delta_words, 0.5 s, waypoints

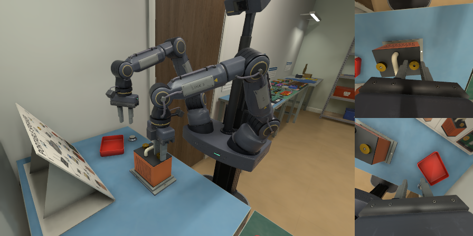R -214 321 684, 0 100 0, -98 0 20, 35. L -44 366 503, 0 100 -1, 59 0 -81, 32. Base. Camera 499, 2 40 92, 100 -6 0

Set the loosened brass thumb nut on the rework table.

R right 0 L right 0 cw 64 B500500500
